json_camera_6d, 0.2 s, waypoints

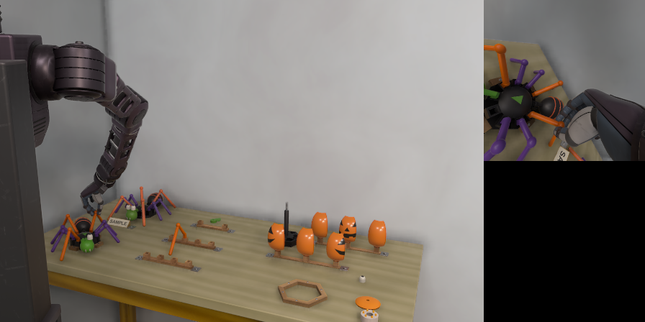R -465 162 1539, 8 87 48, -97 -4 23, 5, tips 13 29 104, 19 47 105, 5 46 105, -9 36 47, -18 35 43. Base. Camera 611, 0 -97 -24
{"arm": {"position": [-0.465, 0.162, 1.539], "rotation": [-0.222, 0.486, -0.845, -0.972, -0.043, 0.231], "gripper": 0.005, "thumb": [0.013, 0.029, 0.104], "index": [0.019, 0.047, 0.105], "middle": [0.005, 0.046, 0.105], "ring": [-0.009, 0.036, 0.047], "little": [-0.018, 0.035, 0.043]}, "base": [0.000, 0.000, 0.000]}

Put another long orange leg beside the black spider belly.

{"arm": {"position": [-0.465, 0.163, 1.539], "rotation": [-0.221, 0.484, -0.847, -0.972, -0.041, 0.230], "gripper": 0.000, "thumb": [0.014, 0.038, 0.101], "index": [0.019, 0.043, 0.104], "middle": [0.005, 0.041, 0.102], "ring": [-0.009, 0.036, 0.047], "little": [-0.018, 0.034, 0.044]}, "base": [0.000, 0.000, 0.000]}
